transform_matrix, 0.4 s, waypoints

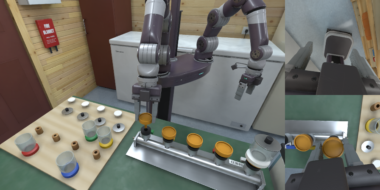R 343 -454 170, 20 -19 -96, -68 -73 0, 50. L 392 134 94, 0 0 -100, 0 -100 0, 94. Base. Camera 695 -672 537, -72 42 -54, 51 86 -2
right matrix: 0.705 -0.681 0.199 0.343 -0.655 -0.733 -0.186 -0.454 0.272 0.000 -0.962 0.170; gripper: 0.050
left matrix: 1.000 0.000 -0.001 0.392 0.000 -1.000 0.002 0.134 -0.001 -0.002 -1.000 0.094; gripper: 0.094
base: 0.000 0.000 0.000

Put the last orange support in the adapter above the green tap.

right matrix: 0.705 -0.681 0.200 0.342 -0.655 -0.732 -0.186 -0.455 0.273 0.000 -0.962 0.147; gripper: 0.040
left matrix: 1.000 0.000 -0.002 0.392 0.000 -1.000 0.001 0.133 -0.002 -0.001 -1.000 0.095
